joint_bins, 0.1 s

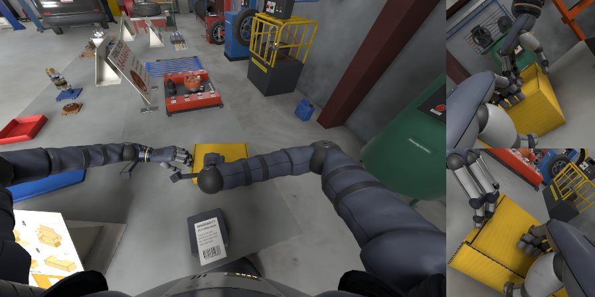R joints 70 12 -98 113 20 -96 100, 462 51 889, 19 1 -98, 98 3 19, 53, tips 15 13 124, 21 81 125, 4 80 125, -12 82 122, -28 84 109. L joints 81 54 -120 84 5 53 55, 485 168 876, 3 -59 -81, -2 81 -59, 54, tips 15 -12 125, 21 -81 125, 4 -81 125, -13 -82 122, -27 -84 109. Torso joints 701. Base. Head 0 49. Camera 127 0 1410, 66 0 -75, 0 -100 0

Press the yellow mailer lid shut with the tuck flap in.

128 128 129 129 129 127 128 141 128 128 128 128 128 128 128 129 129 128 128 128 128 128 128 129 128 128 129 128 128 129 139 128 128 128 128 128 128 128 128 128 128 128 128 128 128 128 128 128 128 128 128 128
